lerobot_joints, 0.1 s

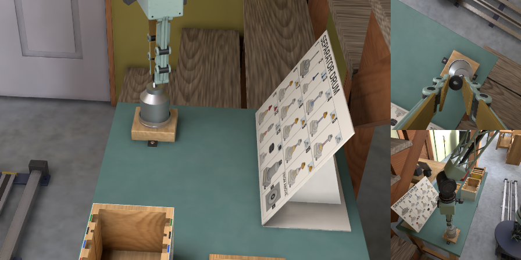R joints -36 43 101 -1 36 -164, 668 467 184, 0 -1 -100, -36 93 -1, 30. Torso joints 145. Camera 782 -827 971, -1 80 -60, 100 4 3
{"j1.pos": -36.4, "j2.pos": 43.2, "j3.pos": 100.6, "j4.pos": -0.6, "j5.pos": 36.3, "j6.pos": -164.0, "grip.pos": 17, "t1.pos": 145.2}

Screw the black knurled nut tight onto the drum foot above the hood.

{"j1.pos": -37.2, "j2.pos": 43.1, "j3.pos": 101.2, "j4.pos": 0.2, "j5.pos": 35.7, "j6.pos": -166.3, "grip.pos": 0, "t1.pos": 145.2}
